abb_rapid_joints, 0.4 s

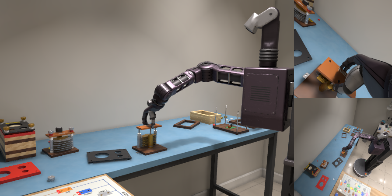R joints 99 4 -114 82 64 -73 103, 571 53 124, -1 0 -100, 96 -27 -1, 41, tips 13 12 104, 20 66 105, 5 66 105, -8 33 50, -17 31 48. Torso joints 646. Base. Camera -227 1073 455, 62 -77 -15, -78 -63 1
MoveAbsJ [99.0,4.2,-114.2,82.1,64.3,-72.5,102.8], vmax, fine, tool0;
g_MoveTo 41.4;
Set_thumb [12.7,12.1,104.4];
Set_index [20.3,65.9,105.0];
Set_middle [5.3,66.3,104.9];
Set_ring [-8.2,33.4,50.4];
Set_little [-16.8,31.2,47.6];
Set_torso [645.9];
Set_base [0.0,0.0,0.0];

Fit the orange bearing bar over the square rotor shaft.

MoveAbsJ [96.1,3.3,-115.4,80.6,61.7,-71.6,103.9], vmax, fine, tool0;
g_MoveTo 26.7;
Set_thumb [13.7,26.0,102.5];
Set_index [19.7,58.2,104.0];
Set_middle [5.0,61.1,103.9];
Set_ring [-8.4,33.6,49.8];
Set_little [-16.6,31.9,47.5];
Set_base [0.1,0.1,0.0];
